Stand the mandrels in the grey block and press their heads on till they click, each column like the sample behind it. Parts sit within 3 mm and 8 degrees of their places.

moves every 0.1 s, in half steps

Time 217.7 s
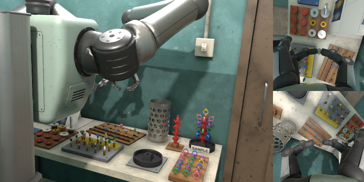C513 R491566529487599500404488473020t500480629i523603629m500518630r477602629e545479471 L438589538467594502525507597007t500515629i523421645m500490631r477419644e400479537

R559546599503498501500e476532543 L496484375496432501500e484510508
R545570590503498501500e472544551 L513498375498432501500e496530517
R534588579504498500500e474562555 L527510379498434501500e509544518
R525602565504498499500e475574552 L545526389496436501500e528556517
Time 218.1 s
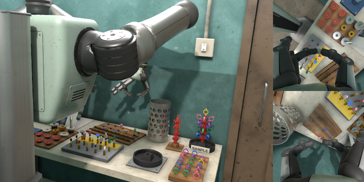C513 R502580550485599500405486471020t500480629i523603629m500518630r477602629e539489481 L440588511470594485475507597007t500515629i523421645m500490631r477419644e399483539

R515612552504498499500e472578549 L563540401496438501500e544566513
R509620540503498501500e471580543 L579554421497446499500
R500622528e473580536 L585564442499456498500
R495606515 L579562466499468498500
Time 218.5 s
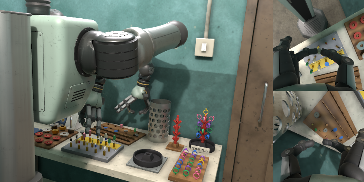C513 R505605560484599501406485470020t500480629i523603629m500518630r477602629e533505490 L456599494478594474439508579007t500515629i523421645m500490631r477419644e411497540

R491586505504500499500 L566554483499480498500
R491560499 L540544491499490498500
R495536498 L516532496499496498500
R497516497 L501516497
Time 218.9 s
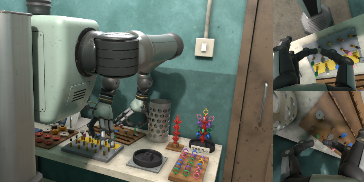C513 R504619561485599502406486469020t500480629i523603629m500518630r477602629e531514493 L466609492481594471431508572007t500515629i523421645m500490631r477419644e419506539

hold
L497500499
hold
hold
hold
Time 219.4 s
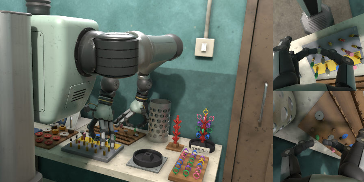C513 R504620561485599502406486469020t500480629i523603629m500518630r477602629e531515493 L466610492481594471431509572007t500515629i523421645m500490631r477419644e419507539

L499500496t500494496i500501500m500509495
L498504494t500493496m500510494
L496508495
L497510497
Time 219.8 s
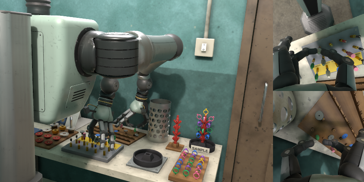C513 R504620561485599502406486469020t500480629i523603629m500518630r477602629e531515493 L465611491482594471431509572007t500515629i523423645m500490631r477419644e419508539

L499508498
L499508498
L497506499t500494496m500508495
L497506499t500496498m500505497
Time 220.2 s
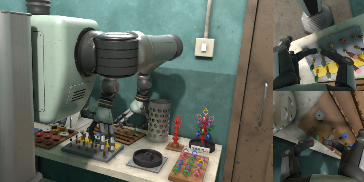C513 R504620561485599502406486469020t500480629i523603629m500518630r477602629e531515493 L465613491482594471431509572008t500515629i523423645m500489631r477419644e419509539

L497506499t500496497m500507496
L497506499t500495497m500508496
L497506499m500509496
L499498498t500494497m500510495
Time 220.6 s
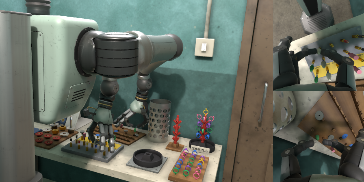C513 R504620561485599502406486469020t500480629i523603629m500518630r477602629e531515493 L465613491482594471431509572008t500515628i523423645m500489630r477419644e419510539

hold
L497500499
hold
hold
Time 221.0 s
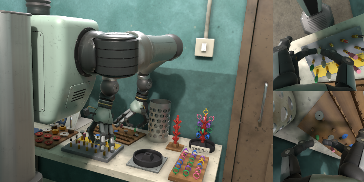C513 R504620561485599502406486469020t500480629i523603629m500518630r477602629e531515493 L465613491482594471431509572008t500515628i523423645m500489630r477419644e419509539

hold
Lt500493497m500511495r500500499
L497504499t500490494i500498500m500516490r500499499
L497510499t500488493i500499500m500519488r500500499
L499512498r500503501
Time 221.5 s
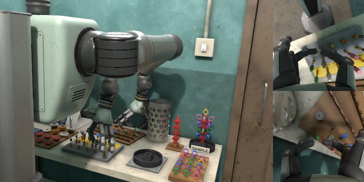C513 R504620561485599502406486469020t500480629i523603629m500518630r477602629e531515493 L465614491482594471431509572008t500515628i523421645m500489630r477419644e419510539

L500510500m500520488
L498510501t500488493i500501500
L497510499
hold
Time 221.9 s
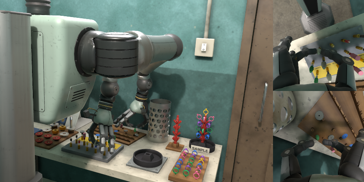C513 R504620561485599502406486469020t500480629i523603629m500518630r477602629e531515493 L466615491482594471431508572008t500515628i523422645m500489630r477422645e420511539

L497508499
hold
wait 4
R499506498
R499512498 Lt500490495m500517491
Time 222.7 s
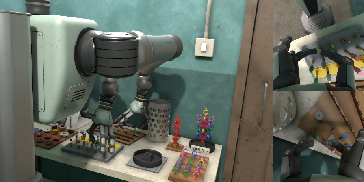C513 R504621561485599502406486469020t500480629i523603629m500518630r477602629e531515493 L465615491482594471431508572008t500514628i523422645m500489630r477422645e420511539

R499516498 Lt500492496m500515493
R499514498 Lt500493497m500513494
R499510498 Lm500512495
R497504499 Lt500494497m500511495
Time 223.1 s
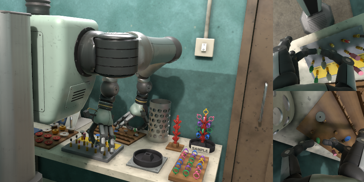C513 R504624561485599502406486469020t500480629i523603629m500518630r477602629e531517493 L466615491482594471431508572008t500515628i523422645m500489630r477422645e420511539

Lt500494498m500510496
hold
R499498498t500502500m500499500 Lt500496499m500508497
Rt500505500m500495500 Lt500499499m500503499
Lt500501500m500500501
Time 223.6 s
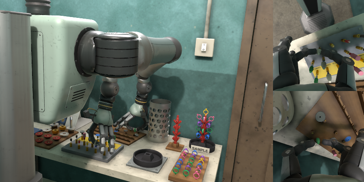C513 R504624561485599502406486469015t500482629i523603629m500515630r477602629e531518493 L466615491482594471431508572009t500515627i523422645m500489629r477422645e420511539

Rt500504500m500495500 Lm500499500
Rt500503500m500495500 Lt500501501
Rt500503500m500495500 Lt500501500m500499499
Rt500503500m500495500 Lt500503500i500498499m500497500r500498499
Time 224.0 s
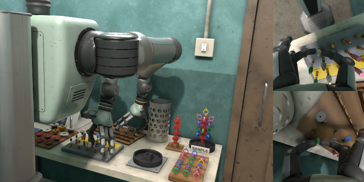C513 R504624561485599502406486469007t500486629i523603629m500510631r477602629e531517493 L465616492481594471431508572012t500517628i523422645m500487630r477422645e420511539

Rt500504500m500498500 Lt500507501i500491495m500493500r500491495
Rt500501499i500499501m500498499 Lt500508501i500486493m500493500r500486492
Rt500502497i500495504m500495496r500496503 Lt500504501i500482489m500496500r500486492
Rt500503497i500494505m500492495r500494505 Lt500500501i500486491r500488493
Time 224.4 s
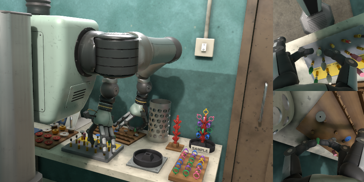C513 R504624561485599502406486469005t500486629i523600631m500509630r477600631e531517493 L465616491481594471431508572025t500523628i523407637m500480630r477408637e420511539

Ri500494505r500494505 Li500489492r500491494
Rt500505497i500494505m500492496r500494505 Li500493495r500492494
Ri500494505r500494505 Li500496497r500494495
Ri500493505r500493505
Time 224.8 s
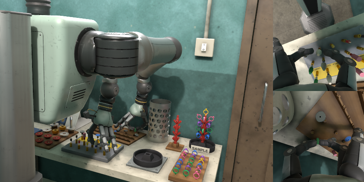C513 R504624561485599502406486469004t500487628i523593637m500508630r477594637e531517493 L465616491482594471431509572023t500521629i523398630m500480630r477399630e420511539

Ri500493504r500493504
hold
Ri500495503r500494503
Ri500493504r500493504
hold
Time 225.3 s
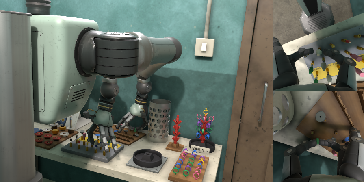C513 R504624561485599502406486469004t500487628i523585642m500508630r477585642e531517493 L465616491482594471431509572023t500521629i523398630m500480630r477398630e420511539

Rr500493503 L497500499
hold
hold
hold
R500502496 L499468498
